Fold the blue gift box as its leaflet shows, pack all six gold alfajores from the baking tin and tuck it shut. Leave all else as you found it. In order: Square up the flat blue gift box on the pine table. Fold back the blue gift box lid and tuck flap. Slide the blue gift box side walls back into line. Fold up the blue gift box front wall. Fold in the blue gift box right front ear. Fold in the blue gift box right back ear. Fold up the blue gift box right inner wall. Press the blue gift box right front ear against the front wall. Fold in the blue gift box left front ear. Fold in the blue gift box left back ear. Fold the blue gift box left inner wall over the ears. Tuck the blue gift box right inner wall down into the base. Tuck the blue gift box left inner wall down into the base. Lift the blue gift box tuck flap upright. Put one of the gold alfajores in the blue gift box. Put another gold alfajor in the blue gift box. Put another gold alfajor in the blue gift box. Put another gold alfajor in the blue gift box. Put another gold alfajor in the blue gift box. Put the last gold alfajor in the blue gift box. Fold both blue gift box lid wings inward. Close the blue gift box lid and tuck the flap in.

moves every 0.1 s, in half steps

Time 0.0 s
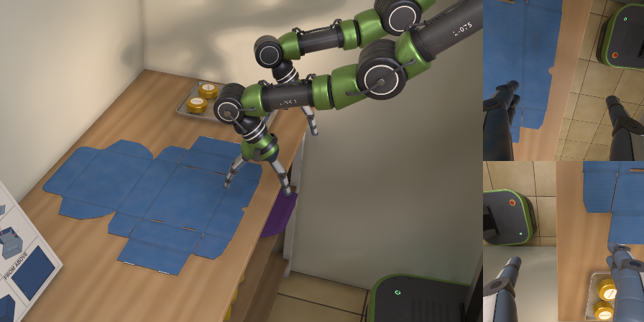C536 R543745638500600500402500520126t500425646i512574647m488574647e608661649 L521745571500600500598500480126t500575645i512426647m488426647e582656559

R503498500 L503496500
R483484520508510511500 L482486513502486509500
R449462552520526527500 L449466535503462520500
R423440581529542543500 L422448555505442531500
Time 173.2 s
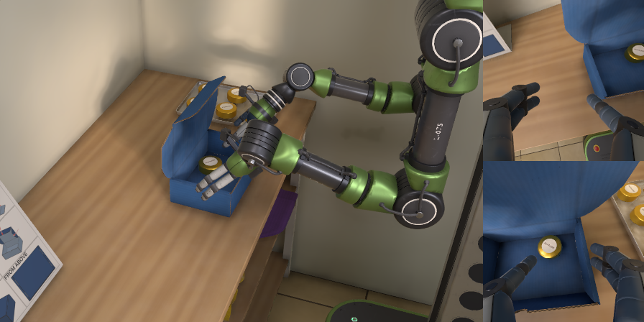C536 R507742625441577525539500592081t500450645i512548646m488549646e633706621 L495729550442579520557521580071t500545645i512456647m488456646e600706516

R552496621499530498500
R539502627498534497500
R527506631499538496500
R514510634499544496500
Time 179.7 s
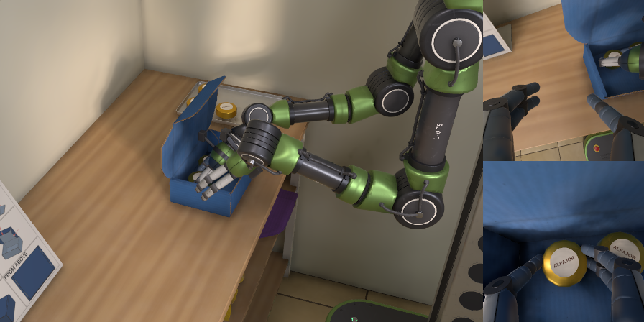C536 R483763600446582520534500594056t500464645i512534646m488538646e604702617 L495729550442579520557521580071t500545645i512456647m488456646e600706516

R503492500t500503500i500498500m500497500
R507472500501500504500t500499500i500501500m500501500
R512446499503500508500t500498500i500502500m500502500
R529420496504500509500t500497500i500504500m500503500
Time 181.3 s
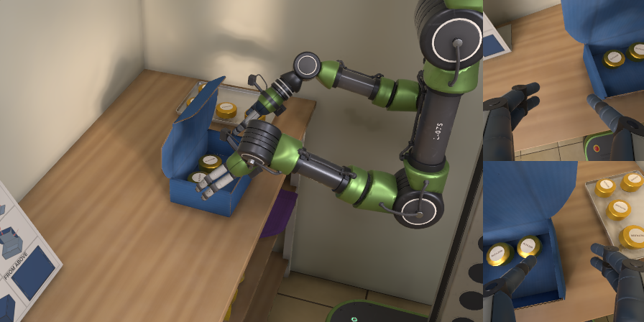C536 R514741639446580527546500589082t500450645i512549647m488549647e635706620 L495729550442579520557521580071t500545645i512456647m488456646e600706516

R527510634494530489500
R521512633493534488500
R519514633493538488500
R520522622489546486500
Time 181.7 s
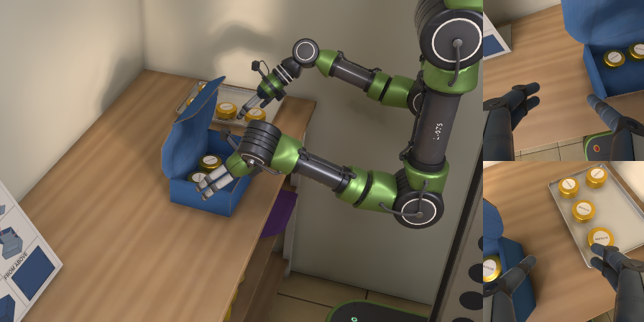C536 R518743662457584533561501579082t500450645i512549647m488549647e631706621 L495729550442579520557521580071t500545645i512456647m488456646e600706516

R522526611488552487500
R519532590488550487500
R516536573489542488500
R507538557492528493500
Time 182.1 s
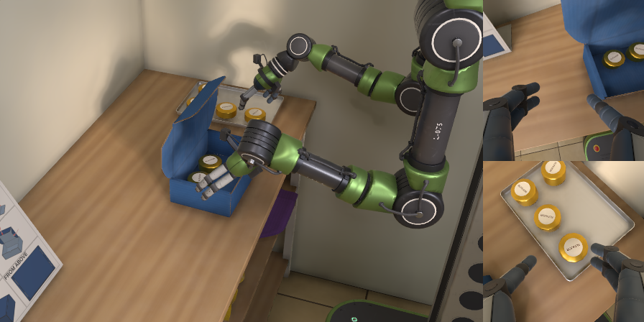C536 R521749679474590536581500559082t500450645i512549647m488549647e624706625 L495729550442579520557521580071t500545645i512456647m488456646e600706516

R502538543
R499526526499506498500
hold
R500502503
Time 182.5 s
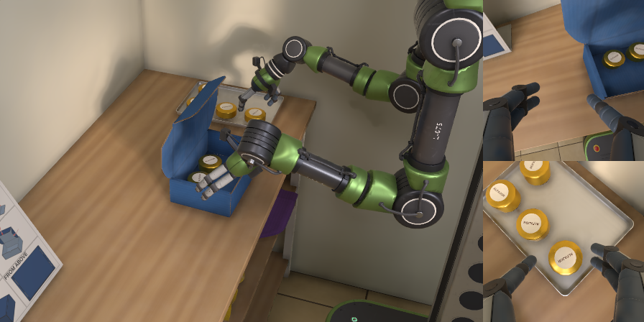C536 R521754685478591536585500553082t500450645i512549647m488549647e621705627 L495729550442579520557521580071t500545645i512456647m488456646e600706516

hold
hold
R503534500t500505500i500496500m500496500
R502562503t500513500i500488500m500488500
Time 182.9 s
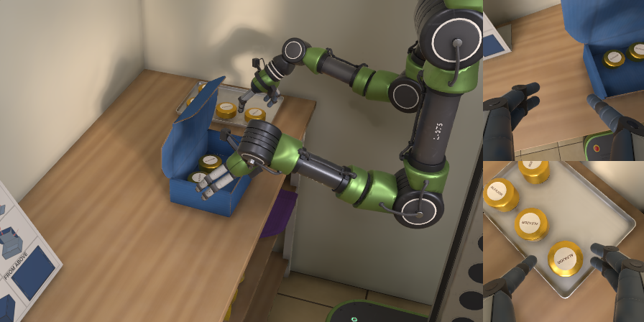C536 R521757685478591536585500553078t500452645i512548647m488547647e621705627 L495729550442579520557521580071t500545645i512456647m488456646e600706516

R504560502i500488500m500488500
Rt500511500i500488500m500489500
R503510500t500504500i500497500m500497500
Rt500507499i500496499m500495499
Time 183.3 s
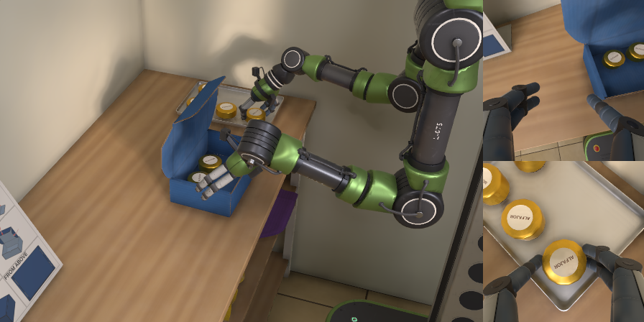C536 R522763685478591536585500553058t500462645i512536647m488539647e621705628 L495729550442579520557521580071t500545645i512456647m488456646e600706516

Rt500511498i500494499m500492499
R502498499m500491499
R502478499500498500500t500512498i500492499m500489499
R501454494501496502500
R498426484504490505500
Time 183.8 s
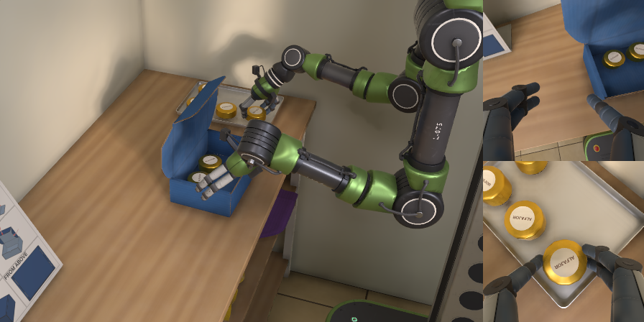C536 R522760685477591536584500554056t500464645i512535646m488538646e621705627 L495729550442579520557521580071t500545645i512456647m488456646e600706516

R494414465506480505500
R491420437510468507500
R487436412513458510500
R486456391514454512500
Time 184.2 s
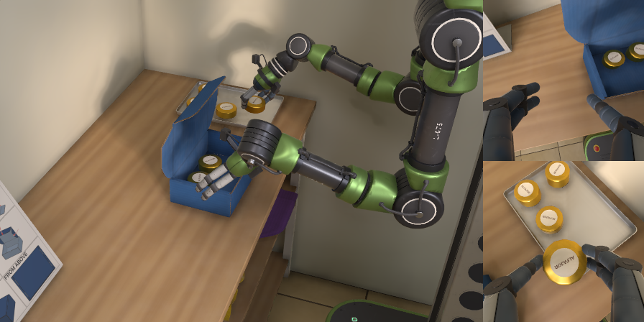C536 R520747676468588536575500567056t500464645i512535646m488538646e625706624 L495729550442579520557521580071t500545645i512456647m488456646e600706516

R485466379512454513500
R487476371510458513500
R486480366507462512500
R483486363507466512500
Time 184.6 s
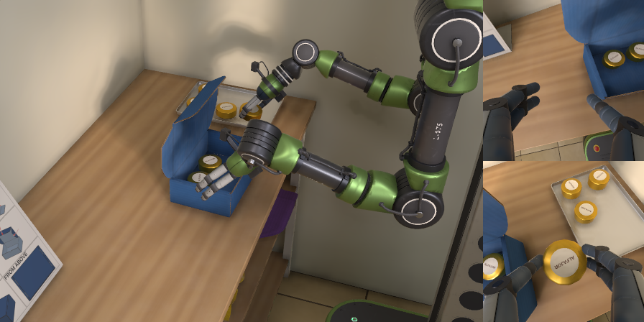C536 R517742655453582532556500583056t500464645i512535646m488538646e633706620 L495729550442579520557521580071t500545645i512456647m488456646e600706516

R479490364506468511500
R472494364504472509500
R467498368502476509500
R464508377498480501500
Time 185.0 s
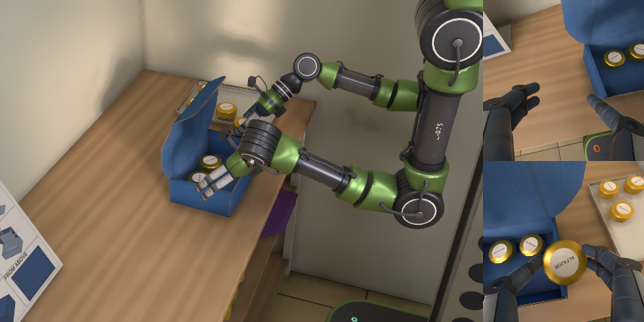C536 R512741632444579526541499591056t500464645i512535646m488538646e635706620 L495729550442579520557521580071t500545645i512456647m488456646e600706516

R466522391494484492500
R471548417490488480500
R479572441486494468500
R488588467486496468500
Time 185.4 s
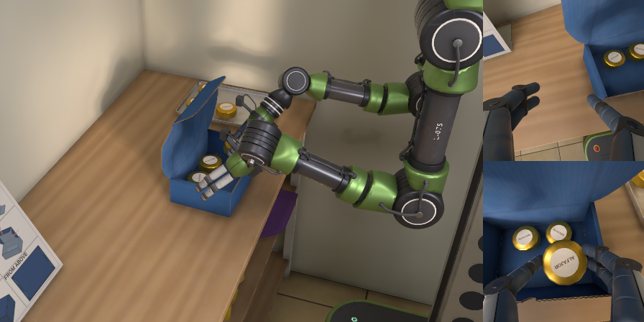C536 R507748616450584518534500594056t500464645i512535646m488538646e627706621 L495729550442579520557521580071t500545645i512456647m488456646e600706516

R495590484491498474500
R501574494494500485500
R502550499
R503526500
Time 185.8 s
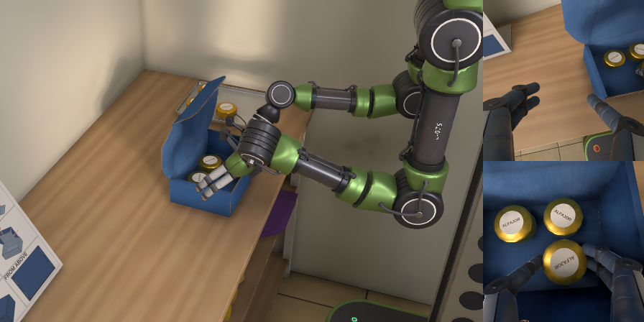C536 R506762614460591514534500594056t500464645i512535646m488538646e621705621 L495729550442579520557521580071t500545645i512456647m488456646e600706516

hold
hold
hold
hold
R502498499t500508499i500495499m500491499
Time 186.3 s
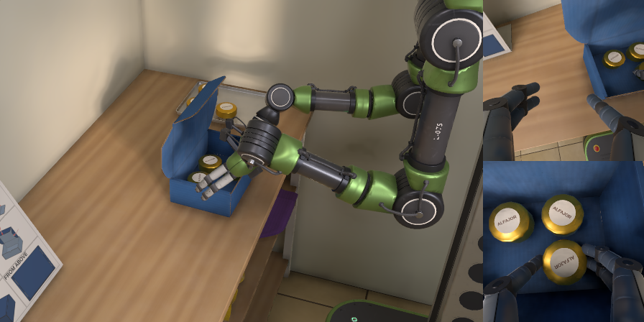C536 R506763614460591514534500594056t500464645i512535646m488538646e620705621 L495729550442579520557521580071t500545645i512456647m488456646e600706516

R502492499t500503500i500498500m500497500
R503472498501500504500t500499500i500501500m500501500
R504446499504500509500t500498500i500502500m500502500
R506414505508500521500t500497500i500504500m500503500
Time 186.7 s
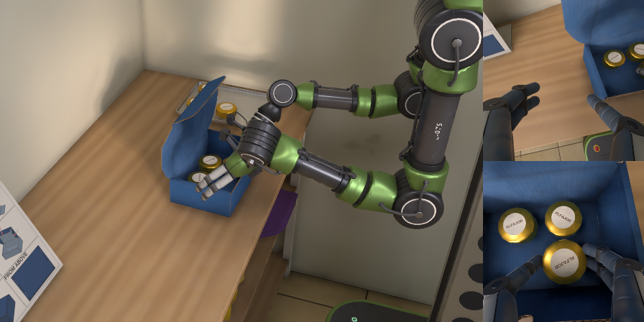C536 R506758614457589515534500594059t500462645i512537646m488540647e622706621 L495729550442579520557521580071t500545645i512456647m488456646e600706516

R512396516511500532500t500496500i500505500m500504500
R520404540512504533500t500489500i500512500m500510500
R527426567510506527500m500508500
R534456597506510515500
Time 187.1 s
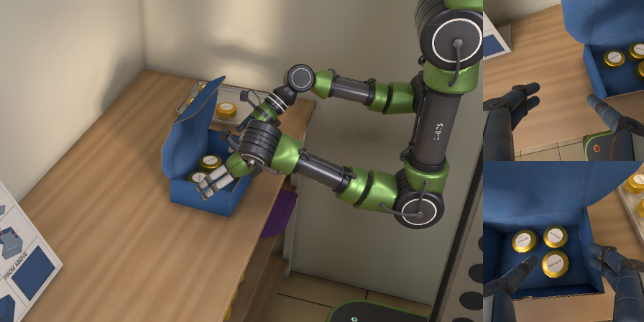C536 R509743621443579521536500593078t500452645i512547646m488548647e632706621 L495729550442579520557521580071t500545645i512456647m488456646e600706516

R537478617502514506500
R536494630500518497500
R530500635497520492500
R521506636496522491500
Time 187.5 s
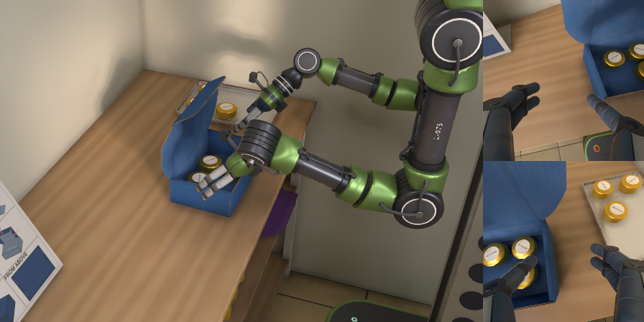C536 R514741643446580526545501590081t500451645i512549646m488549647e635706620 L495729550442579520557521580071t500545645i512456647m488456646e600706516

R509510637494524489500
R498512636494526489500
R488514636493530488500
R472518627492532486500
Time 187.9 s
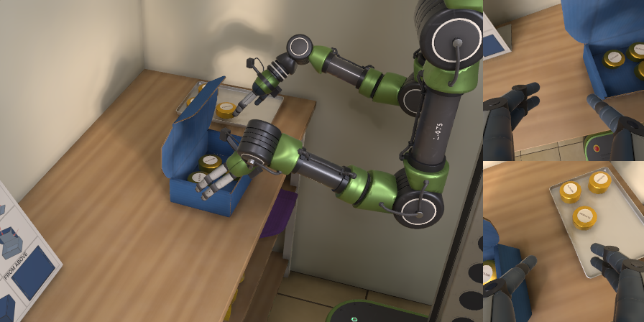C536 R514744667456585530558501581081t500451645i512549646m488549647e626706623 L495729550442579520557521580071t500545645i512456647m488456646e600706516

R456522619491534484500
R441526608490534487500
R433530597490534487500
R442538583493526490500
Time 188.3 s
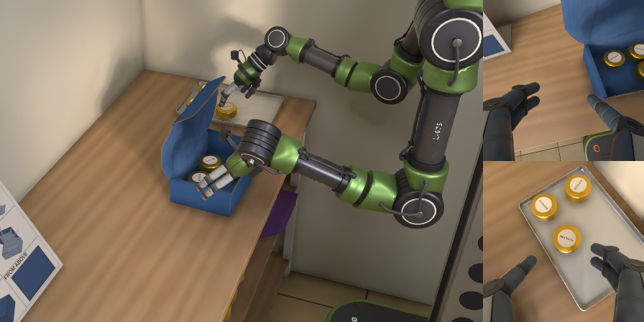C536 R504749685470590532573500569081t500451645i512549646m488549647e610703634 L495729550442579520557521580071t500545645i512456647m488456646e600706516

R457540566495516494500
R478530541499508498500
R493514520
R499504506
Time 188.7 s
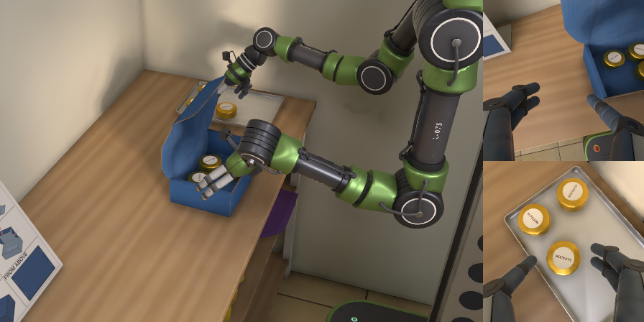C536 R500754692473591532576500565081t500451645i512549646m488549647e602700639 L495729550442579520557521580071t500545645i512456647m488456646e600706516

hold
hold
hold
hold
R500532497t500505500i500495500m500496500
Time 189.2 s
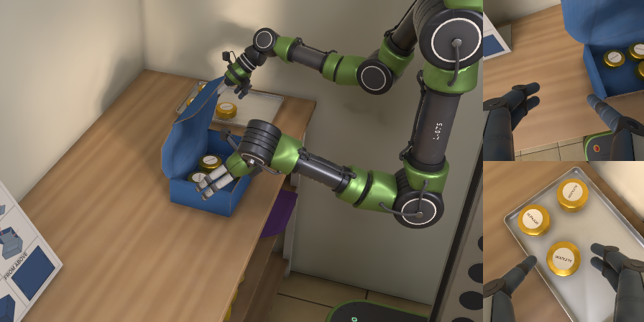C536 R500754692473591532576500565081t500451645i512549646m488549647e602699640 L495729550442579520557521580071t500545645i512456647m488456646e600706516

R498562497t500513500i500487500m500488500
R499560496m500488500
R500534497t500506500i500489500m500488500
R502510499t500505500i500495500m500495500
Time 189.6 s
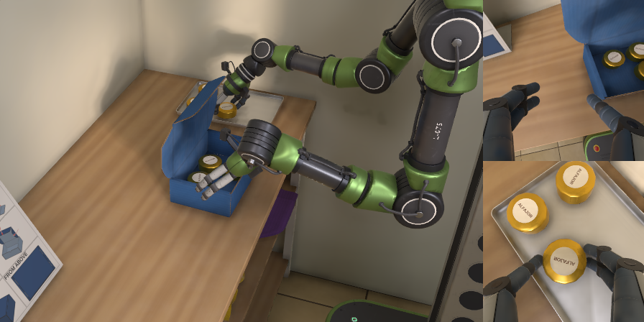C536 R499763692473591532576500565059t500461645i512537646m488539647e600699640 L495729550442579520557521580071t500545645i512456647m488456646e600706516

Rt500502500i500499500m500499500
Rt500507500i500498500m500496500
R502496499t500511498i500494499m500493499
R502478499t500512498i500493499m500491499
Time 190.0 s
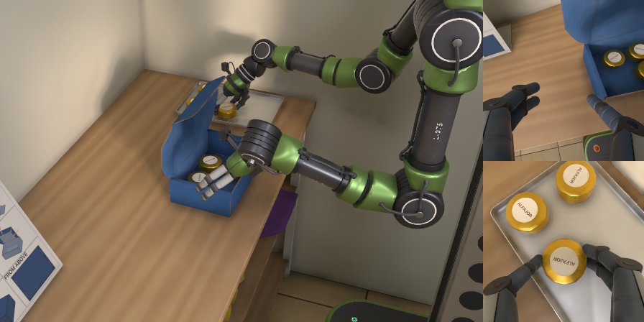C536 R499763692473590533576500565057t500463645i512536646m488539647e600699640 L495729550442579520557521580071t500545645i512456647m488456646e600706516

R505454496t500512498i500491499m500490499
R515428484501496502500m500489499
R531418465504490505500
R552426436508480507500
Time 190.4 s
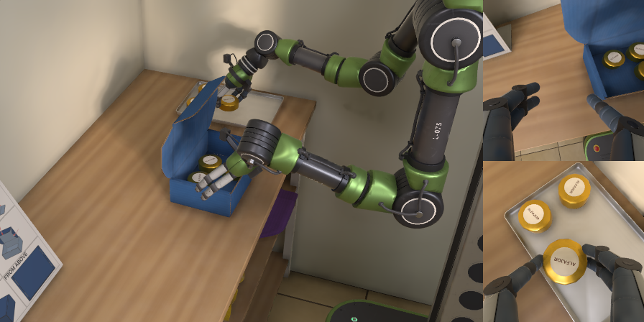C536 R501754690471590532575500566056t500464645i512535646m488538647e604701638 L495729550442579520557521580071t500545645i512456647m488456646e600706516

R569442414509474508500
R571458398510470510500
R563468386510468513500
R546476377510470513500
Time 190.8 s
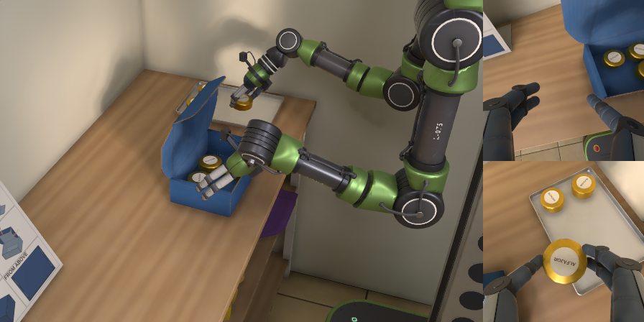C536 R512745674460586532563500578056t500464645i512535646m488538647e620705627 L495729550442579520557521580071t500545645i512456647m488456646e600706516

R528480370508470511500
R515482365507472510500
R505486362506474511500
R495490362504478509500
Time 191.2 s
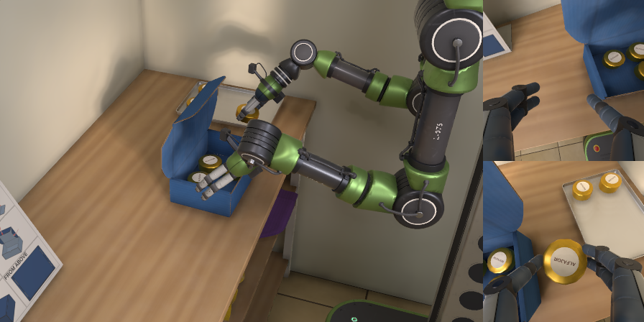C536 R515742651450582529549499587056t500464645i512535646m488538647e632706621 L495729550442579520557521580071t500545645i512456647m488456646e600706516

R485492365504482509500
R473494366503484508500
R466496366500486507500
R460498365499488506500
